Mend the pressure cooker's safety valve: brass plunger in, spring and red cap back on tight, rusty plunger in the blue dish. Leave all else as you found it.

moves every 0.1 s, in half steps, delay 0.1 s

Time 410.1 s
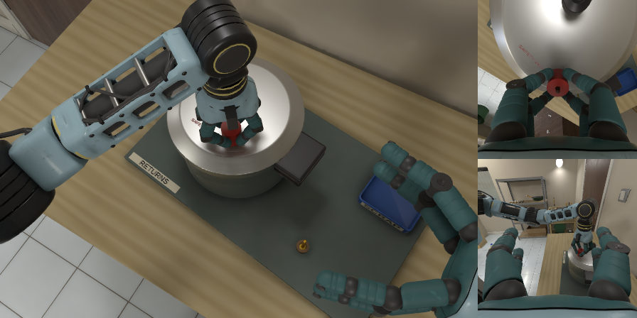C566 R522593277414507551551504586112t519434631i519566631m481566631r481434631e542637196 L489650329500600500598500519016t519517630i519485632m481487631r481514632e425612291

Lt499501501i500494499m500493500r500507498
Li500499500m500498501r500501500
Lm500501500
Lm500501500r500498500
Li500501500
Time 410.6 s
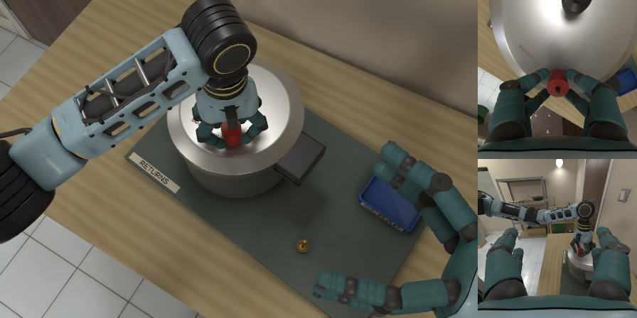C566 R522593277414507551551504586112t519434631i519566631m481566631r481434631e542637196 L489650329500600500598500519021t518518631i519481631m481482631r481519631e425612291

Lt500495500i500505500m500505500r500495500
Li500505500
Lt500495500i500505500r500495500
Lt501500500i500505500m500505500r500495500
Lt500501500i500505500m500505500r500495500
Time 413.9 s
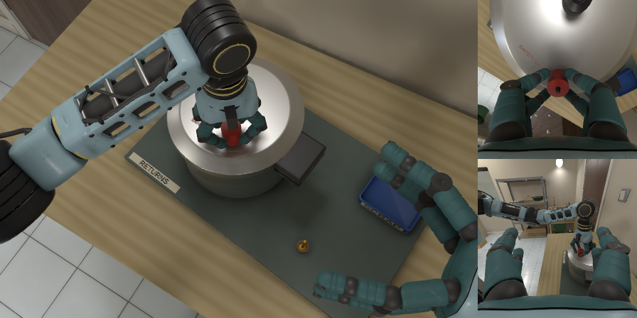C566 R522593277414507551551504586112t519434631i519566631m481566631r481434631e542637196 L489650329500600500598500519016t519515631i519483631m481484631r481516631e425612291

Lt500500499i500504500m500505500r500495500
Li500504500m500505500r500495500
Li500504500m500503500r500495500
Li500505500m500500499r500494500
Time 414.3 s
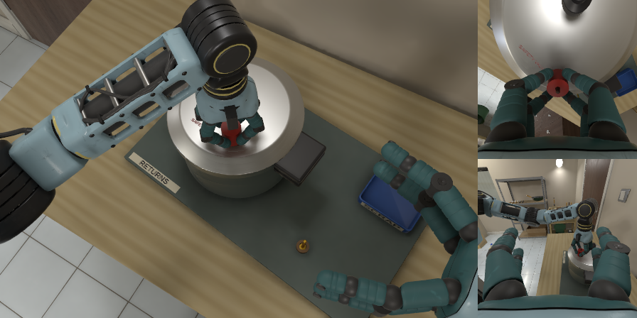C566 R522593277414507551551504586112t519434631i519566631m481566631r481434631e542637196 L489650329500600500598500519011t519515631i519487631m481489632r481512632e425612291

Li500505500r500493499
Li500506500m500499500r500492499
Li500507499
Li500506499r500496498
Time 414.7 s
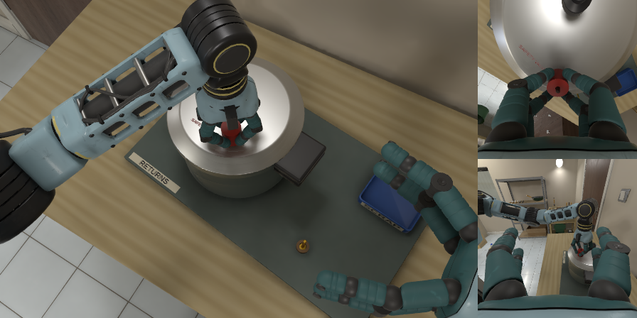C566 R522593277414507551551504586112t519434631i519566631m481566631r481434631e542637196 L489649329500600500598500519010t519515631i519488633m481488631r481510633e425612291

Lt500496499i500510496m500507497r500489495
Lt500491497i500516492m500514494r500483491
Lt500489495i500521489m500518491r500478488
Lm500515493r500479489
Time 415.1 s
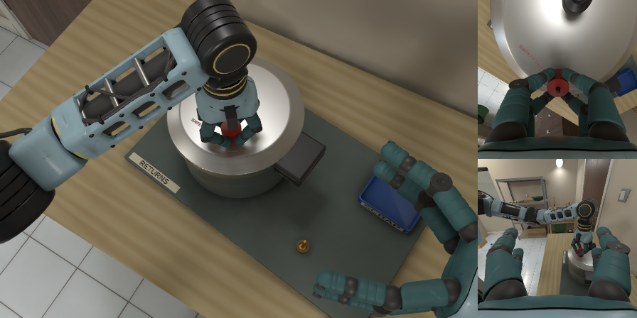C566 R522593277414507551551504586112t519434631i519566631m481566631r481434631e542637196 L489650329500600500598500519005t519512630i519491632m481492630r481508632e425612291

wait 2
Lt499492497
Lt499494498i500515493m500511495r500484493
Lt500498499i500505498m500504498r500495498
Lt500501500i500499500m500499500r500501500
Lt500503500i500497500m500497500r500503500
Lt500505500i500496500m500495500r500504500
Lt500504500
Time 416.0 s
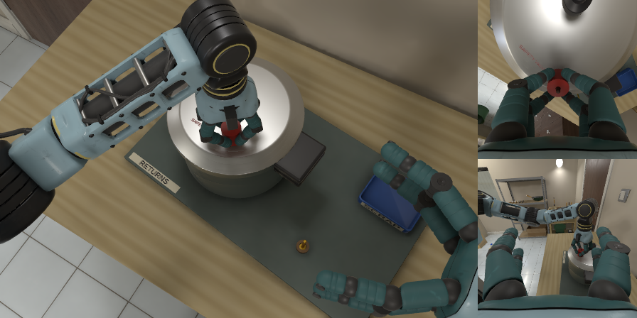C566 R522593277414507551551504586112t519434631i519566631m481566631r481434631e542637196 L489650329500600500598500519010t519514630i519488632m481490630r481511632e425612291

Li500497500
Lt500499500r500502500
Lt500497500r500502499
Lr500501500
Lt500499500i500497499m500499500r500503499
Lm500498500r500504500
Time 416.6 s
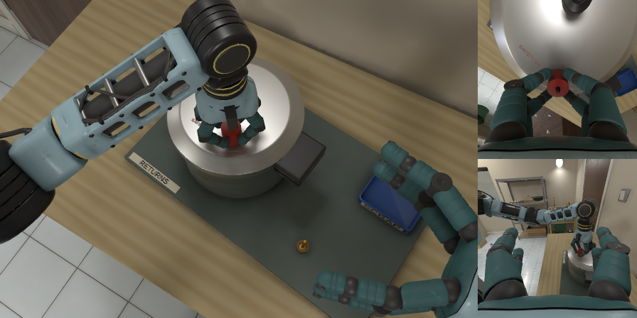C566 R522593277414507551551504586112t519434631i519566631m481566631r481434631e542637196 L489650329500600500598500519016t519515630i519483631m481485630r481517631e425612291

Lt499498501i500506499m500503501r500493499
Li500505500m500503501r500494500
Lt499500501i500505500
Lt500503500i500505500m500504500r500494500
Li500506500m500505500r500493499
Lm500505500r500493499
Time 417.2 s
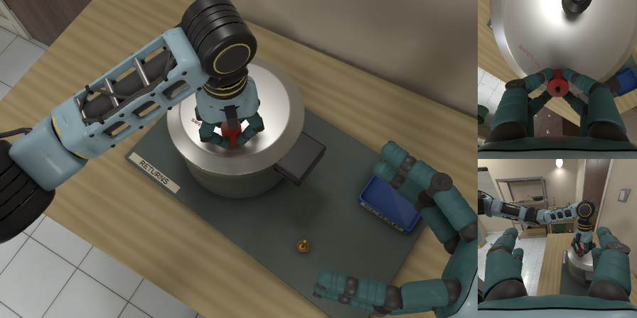C566 R522593277414507551551504586112t519434631i519566631m481566631r481434631e542637196 L489650329500600500598500519012t519516631i519488632m481489631r481512632e425612291

Li500507499m500499500r500493499
Lt500499500i500504498m500502499r500495498
Lt500495498i500511495m500509496r500488494
Lt500491497i500517492m500516493r500482491
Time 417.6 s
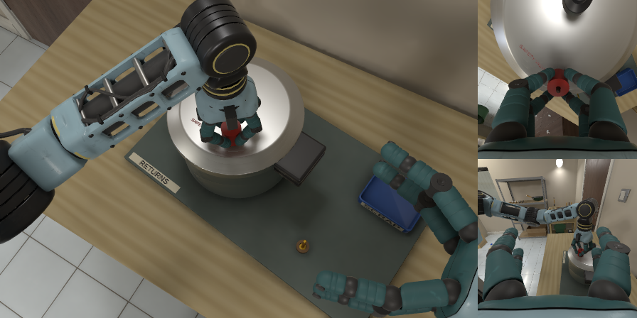C566 R522593277414507551551504586112t519434631i519566631m481566631r481434631e542637196 L489650329500600500598500519011t519516631i519489632m481490631r481510633e425612291

Lt500489496i500520490m500519491r500479489
Lt500492497
Lt500492497
hold
Li500519491
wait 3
Lt499495498i500514493m500512494r500485493
Lt500498499i500505498m500504498r500495498
Lt500501500i500499500m500499500r500501500
Lt500503500i500497500m500497500r500503500
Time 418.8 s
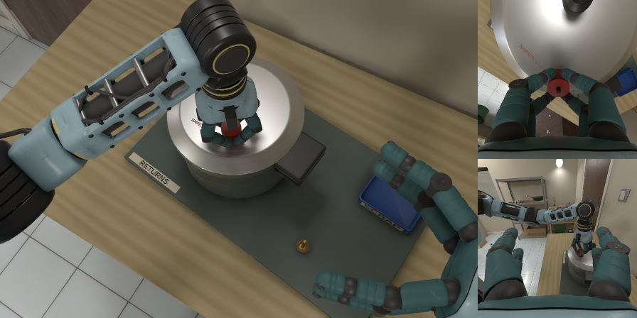C566 R522593277414507551551504586112t519434631i519566631m481566631r481434631e542637196 L489650329500600500598500519007t519513630i519490632m481492631r481510632e425612291

Lt500505500i500496500m500496500r500505500
hold
Lm500497500
Lt500498500i500498500
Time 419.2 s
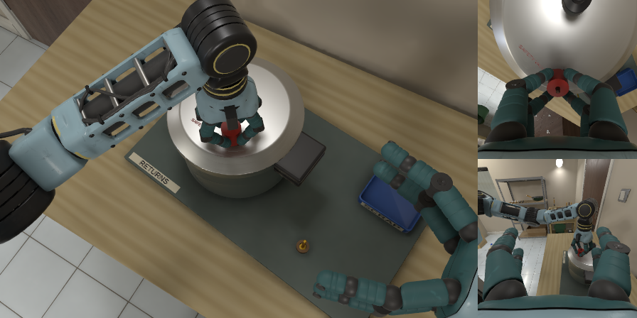C566 R522593277414507551551504586112t519434631i519566631m481566631r481434631e542637196 L489650330500600500598500519016t519518630i519486632m481488631r481515632e425612291

Lt500496500
Li500499499
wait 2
Lt499498501i500505500m500504500r500493499
Li500504500
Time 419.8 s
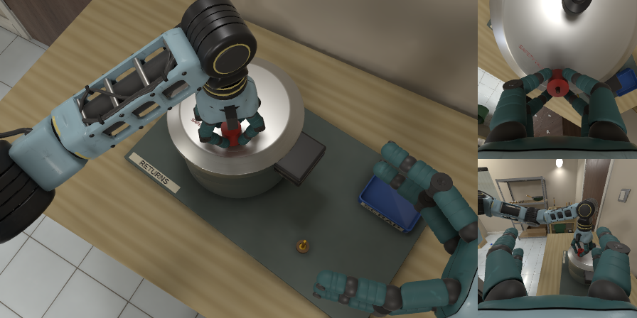C566 R522593277414507551551504586112t519434631i519566631m481566631r481434631e542637196 L489650329500600500598500519013t519514630i519485631m481487631r481515632e425612291

Lt499503501i500504500m500504500r500493499
Li500499500m500499500r500493499
Lm500499500r500493499
Lt500496499i500505498m500505498r500494497
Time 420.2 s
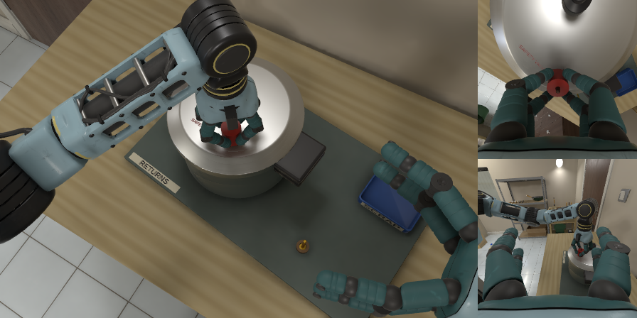C566 R522593277414507551551504586112t519434631i519566631m481566631r481434631e542637196 L489650329500600500598500519014t518516631i519486631m481489631r481511632e425612291

Lt500491497i500513495m500513495r500487494
Lt500487496i500519492m500518492r500482490
Lt500491497i500516493m500514494r500484492
Lt500494498i500512495m500510495r500486493
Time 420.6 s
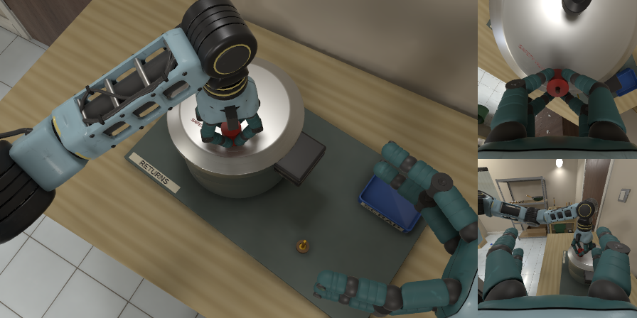C566 R522593277414507551551504586112t519434631i519566631m481566631r481434631e542637196 L489650329500600500598500519008t519513630i519488631m481492630r481509632e425612291

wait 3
Lt500496499i500509497m500508497r500490496
Lt500499500i500503499m500503499r500497499
Lt500501500i500499500m500499500r500501500
Lt500503500i500497500m500497500r500503500
Lt500504500i500496500m500495500r500504500
Lm500496500
Li500497500
Lt500499499r500502499
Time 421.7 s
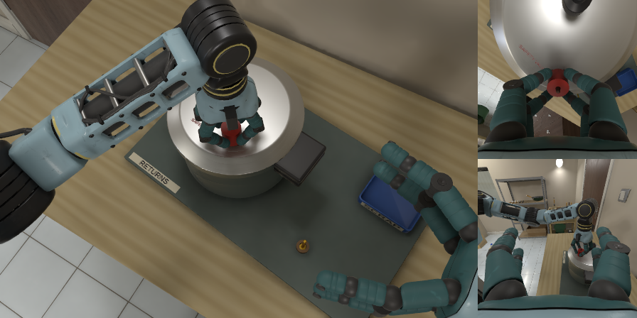C566 R522593277414507551551504586112t519434631i519566631m481566631r481434631e542637196 L489650329500600500598500519017t519516630i519483631m481487631r481514631e425612291

hold
Lt500499500
Lr500499500
Lr500499500
Lt499497501i500505500m500504500r500496500
Lr500495500
Lt500496500i500505500
Lt500501500i500501500m500499500r500495500
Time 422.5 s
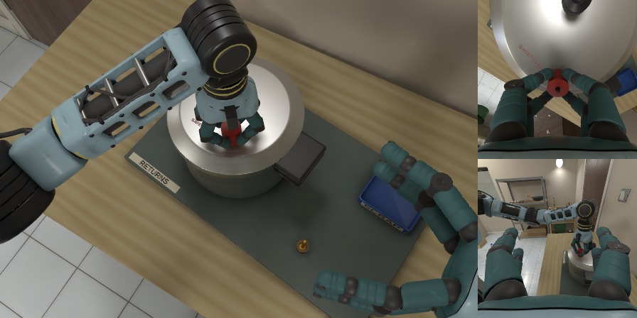C566 R522593277414507551551504586112t519434631i519566631m481566631r481434631e542637196 L489650329500600500598500519012t519515631i519486632m481488631r481511632e425612291

Lm500499500r500494500
Lr500493500
Lt500497499i500504499m500503499r500495498
Lt500493498i500511496m500510497r500490495
Lt500489496i500517493m500516493r500483491
Lt500489495i500519491m500516492r500481490
Lt500489496m500515493r500481490
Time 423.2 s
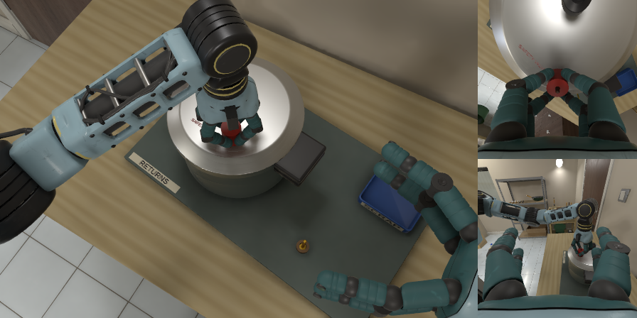C566 R522593277414507551551504586112t519434631i519566631m481566631r481434631e542637196 L489650329500600500598500519006t519511630i519489631m481492630r481508631e425612291

Lt499492497i500515494m500512495r500484492
Lt499494498i500512495m500509496r500487493
hold
Lr500487494
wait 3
Lt500495498i500509496m500507497r500490495
Lt500498500i500503499m500502499r500496499
Lt500501500i500499500m500499500r500501500
Lt500503500i500497500m500497500r500503500
Lt500505500i500495500m500495500r500505500
Lt499506500i500495500m500492500r500509499
Lt499506500i500495500m500491501r500509499
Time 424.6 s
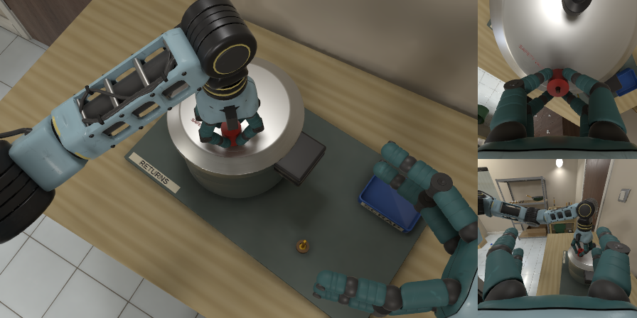C566 R522593277414507551551504586112t519434631i519566631m481566631r481434631e542637196 L489650329500600500598500519017t519517631i519484631m481487630r481514631e425612291

Lt499502500i500498500m500495501
Lt500499500r500501500
hold
Lm500501500
hold
Lt500496500i500505500m500505500r500495500
Lm500505500
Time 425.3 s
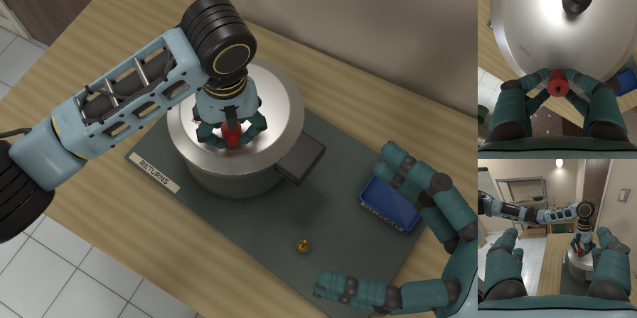C566 R522593277414507551551504586112t519434631i519566631m481566631r481434631e542637196 L489650329500600500598500519019t519518631i519482631m481482631r481518631e425612291

Lt500496500i500505500m500505500r500495500
Lt500501500i500505500m500505500r500495500
Li500505500m500505500r500495500
Li500500499m500505500r500495500
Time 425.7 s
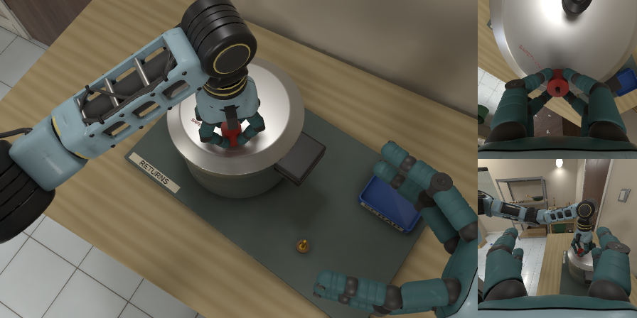C566 R522593277414507551551504586112t519434631i519566631m481566631r481434631e542637196 L489650329500600500598500519013t519516631i519487632m481489632r481512632e425612291

Lm500501500r500494500
Li500499499r500493499
Lr500493499
Lt500497499i500507498m500508497r500492496
Lt500492497i500514495m500515493r500486493
Lt500489496i500519492m500520491r500481490
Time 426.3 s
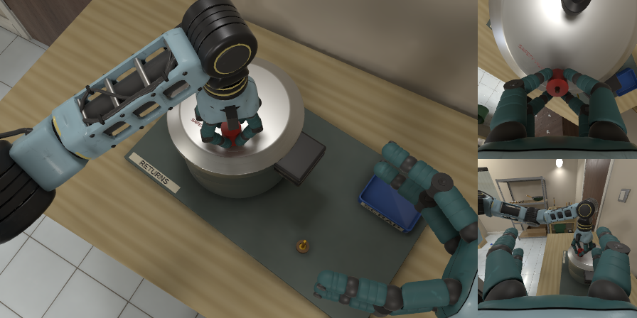C566 R522593277414507551551504586112t519434631i519566631m481566631r481434631e542637195 L489650329500600500598500519012t519515630i519487631m481491631r481509632e425612291

hold
Lt500495498i500511495m500511495r500486493
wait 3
Lt500496499i500508497m500508496r500490495
Lt500499500i500503499m500503499r500496499
Lt500501500i500499500m500499500r500501500
Lt500503500i500497500m500497500r500503500
Lt500504500i500496500m500496500r500504500
hold
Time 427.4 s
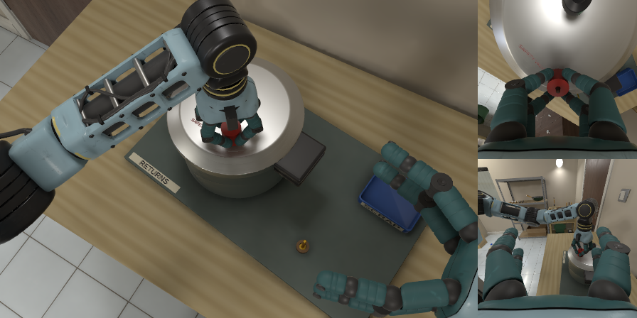C566 R522593277414507551551504586112t519434631i519566631m481566631r481434631e542637196 L489650329500600500598500519012t519515630i519486631m481490631r481511632e425612291

Lr500502500
Lt500498500
hold
Lr500501500
Lr500501499
hold
Lt499498501i500505500m500505500r500494499
Lr500495500
